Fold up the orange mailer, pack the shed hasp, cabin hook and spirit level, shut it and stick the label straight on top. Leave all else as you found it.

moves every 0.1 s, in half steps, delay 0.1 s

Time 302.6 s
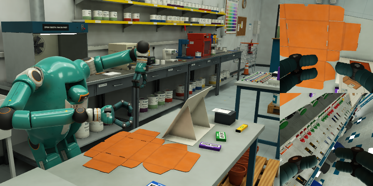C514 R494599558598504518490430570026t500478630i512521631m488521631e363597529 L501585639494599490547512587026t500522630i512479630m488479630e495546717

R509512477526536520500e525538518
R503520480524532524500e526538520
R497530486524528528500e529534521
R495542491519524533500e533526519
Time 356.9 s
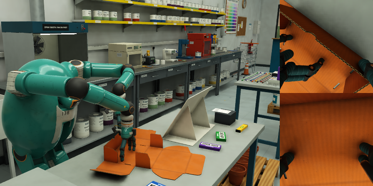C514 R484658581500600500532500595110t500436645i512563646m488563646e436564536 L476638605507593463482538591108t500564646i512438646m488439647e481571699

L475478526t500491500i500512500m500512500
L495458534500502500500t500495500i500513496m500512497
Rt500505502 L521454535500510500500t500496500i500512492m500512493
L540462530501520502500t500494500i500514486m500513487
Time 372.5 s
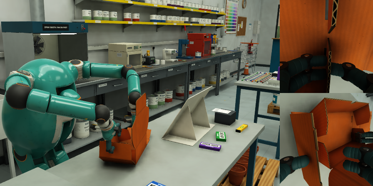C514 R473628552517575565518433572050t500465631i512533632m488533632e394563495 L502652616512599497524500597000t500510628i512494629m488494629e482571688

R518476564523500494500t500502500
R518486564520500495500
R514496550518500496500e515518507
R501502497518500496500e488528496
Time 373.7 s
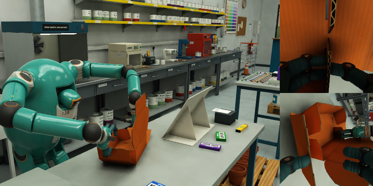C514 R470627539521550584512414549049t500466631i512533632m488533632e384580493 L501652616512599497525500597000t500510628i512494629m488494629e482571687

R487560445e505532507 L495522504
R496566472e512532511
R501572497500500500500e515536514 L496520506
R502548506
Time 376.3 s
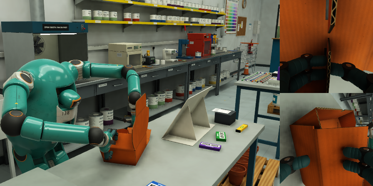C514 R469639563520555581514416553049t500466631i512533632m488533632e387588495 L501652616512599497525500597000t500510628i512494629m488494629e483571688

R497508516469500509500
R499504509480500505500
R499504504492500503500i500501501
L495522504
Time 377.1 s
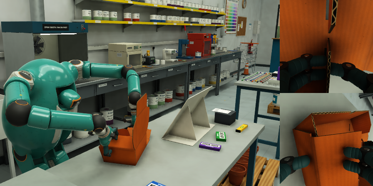C514 R467641566518571568518430569051t500466631i512534633m488534633e392579495 L501652616512599497524500597000t500510628i512494629m488494629e483571687

R483496495484532508500i500506510m500506508
R485496495484532508500t500496504i500505505m500502501
R485496495482532510500m500500499
R485496495482534510500
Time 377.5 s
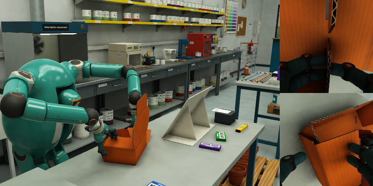C514 R464640565527579555536439570071t500457645i512546648m488543646e388570493 L501652616512599497524500597000t500509628i512494629m488494629e483571687

R486496496485534512500i500499500
R487496500486534514500i500497499
R490496501486534514500i500495499
R491496505488534513500i500494498e525486510
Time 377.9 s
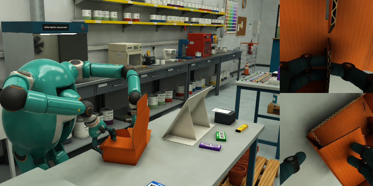C514 R460638564532587538558451565072t500456644i512549648m488543645e389564493 L501652616512599497525500597000t500509628i512494629m488494629e483571687

R490496508490534514500i500493498e527488511
R491496510493534515500i500493498e530494513
R491498510493536515500
R491498510492534513500i500495499
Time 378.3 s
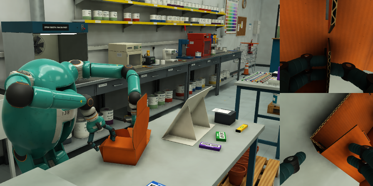C514 R458637565531592523577462551070t500456644i512544646m488543645e394561495 L501652616512599497525500597000t500509628i512494629m488494629e483571687

R491498512493536509500i500496499
R494502513495536504500
R498504513497536499500
R498506513501536496500
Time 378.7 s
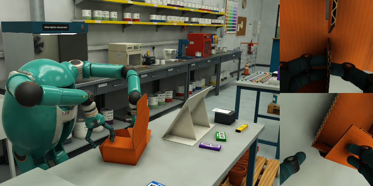C514 R456636567530595510590469530069t500456644i512541645m488543645e401562499 L501652616512599497525500597000t500509628i512494629m488494629e483571687

R501508515501536491500i500500501
R503508514501536491500i500501501
R507508514502536489500i500502501
R511508513502532487500i500503501
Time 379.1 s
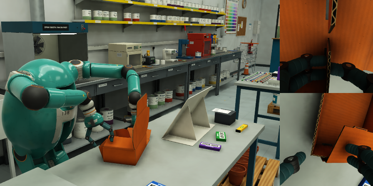C514 R456637569537593501593463504067t500456644i512539645m488543645e406566501 L501652616512599497525500597000t500509628i512494629m488494629e483571687

R520506508500518487500i500503501e520514514
R528506501499506490500i500503500e512506509
R532504499501498496500
R531506504501492502500i500502500
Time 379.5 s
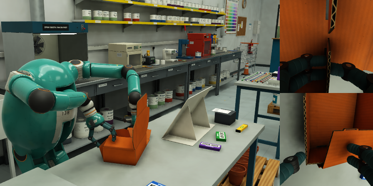C514 R460638571546589495588454490069t500456644i512542645m488543645e410569504 L501652616512599497525500597000t500509628i512494629m488494629e483571687

R526508508500484513500 L495522504
R519512512500478523500
R513516512500478530500
R510518511501482534500
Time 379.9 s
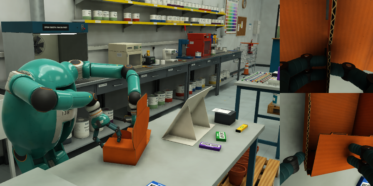C514 R465639572538592499592462500071t500455644i512545645m488543645e412568506 L501652616512599497524500597000t500510628i512494629m488494629e482571687

R509520507500488536500i500498500
R508522506498492537500
R506524500498500537500t500501501
R504524492498508537500
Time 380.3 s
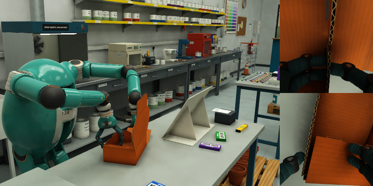C514 R466643574514599501599486510071t500456644i512544645m488544645e419568511 L501652616512599497524500597000t500510628i512494629m488494629e482571687

R500524483499516534500
R500524477500520530500t500501500m500498501 L496520506
R498518484498514520500
R499508492498506507500m500497501
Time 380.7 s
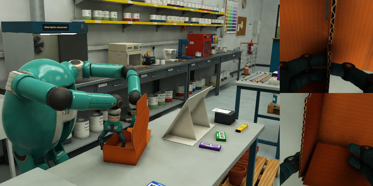C514 R466647572489599501599511500071t500456645i512543645m488545645e423571517 L501652616512599497524500597000t500509628i512494629m488494629e483571687

hold
R499506492
R499508492t500501499m500496500
R495516487499500503500
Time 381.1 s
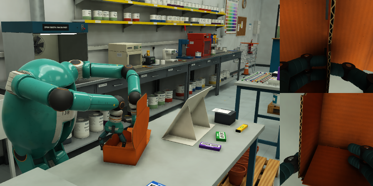C514 R466648572487599501599513498071t500456645i512543645m488545645e424571517 L501652616512599497525500597000t500509628i512494629m488494629e483571687

R490524482499496503500m500495500
R489524481499486498500e490502489 L495522504
R489520481499476492500t500499500
R491516480500472487500
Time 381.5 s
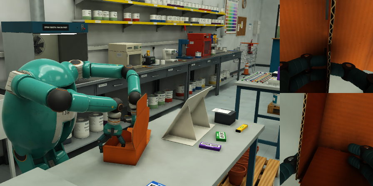C514 R465650570490599501599510508070t500457644i512543645m488544645e423572516 L501652616512599497525500597000t500509628i512494629m488494629e482571687

R493516479500470487500m500495501
R497512480499468490500
R501510478500468494500
R505508479499466498500m500495500
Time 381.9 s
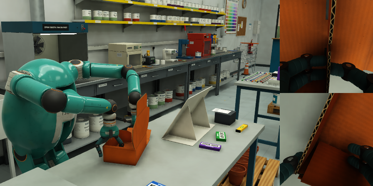C514 R464652567500600500595500532070t500456644i512543645m488543645e419571512 L501652616512599497524500597000t500509628i512494629m488494629e482571687

R509506478498466501500
R511506477498466501500
R512504479498468501500
R507504485498480501500
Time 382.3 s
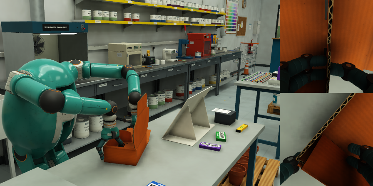C514 R466652564500600501582499557069t500456644i512543645m488541645e417571510 L501652616512599497524500597000t500509628i512494629m488494629e482571687

Rm500498501
hold
Rm500498501
Rt500503496i500495494m500499500
R504506492497494499500t500505494m500501500
R506508492497488497500t500505493i500495493
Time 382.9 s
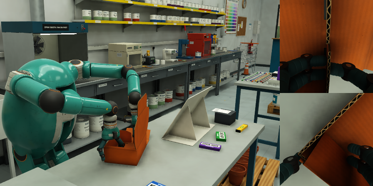C514 R466652563500600500579499562068t500457643i512542644m488542646e417571510 L501652616512599497524500597000t500509628i512494629m488494629e482571687

R506508492497486497500t500504494i500496493e500494500
R506506494499486496500i500496493
R506506494499486496500i500496494
R506508494497486497500t500501498i500496496
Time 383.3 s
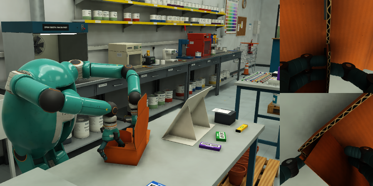C514 R467653562503600499572498570059t500463635i512534635m488544646e417571510 L501652616512599497524500597000t500509628i512494629m488494629e482571687

R507508495496484495500i500495498
R505508496498484494500t500501498i500496499
R504506494499486496500t500502498i500495500
R505506496497486497500t500502497i500498500
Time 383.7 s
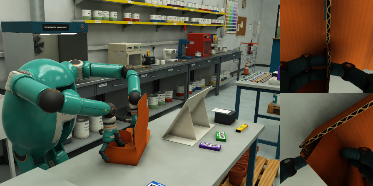C514 R469655561507600498562497578056t500464633i512529631m488545646e416571510 L501652616512599497524500597000t500509628i512494629m488494629e482571687

R505508496496486495500t500502498i500499500
R505508496496486495500t500502498
R505506496496486495500
R506506498496484495500i500499500
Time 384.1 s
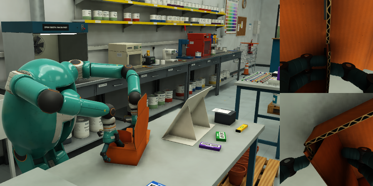C514 R469655561511599497553496584053t500467630i512530631m488544646e416571509 L501652616512599497524500597000t500509628i512494629m488494629e482571687

R506506498496484495500t500500504i500498499m500497500
R506504498496486495500t500505503i500493498m500489499
R506504498495486493500t500513499i500487496m500481498
R506504500495486493500t500518494i500483494m500477496
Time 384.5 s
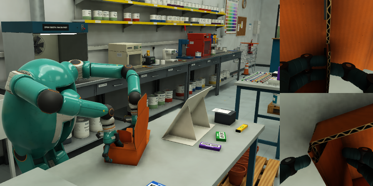C514 R471656561516599496543497590050t500468632i512530630m488540646e416571509 L501652616512599497524500597000t500509628i512494629m488494629e482571687

R504504499495488493500
R503502497495488493500t500515490i500478493m500482484
R502504495493488492500t500510493m500485478
R501504496493488492500t500507496i500484495m500490482
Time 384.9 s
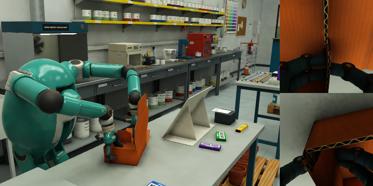C514 R472656562522597495533497594018t500486625i512519628m488523641e416571509 L501652615512599496525500597000t500509628i512494629m488494629e482571687

R502504499494490489500t500513495i500480493m500492492
R503506501495492487500i500480492m500496500
R504508505495492487500t500513494i500480491m500498503
R506508506496492489500t500513492i500480489m500500503
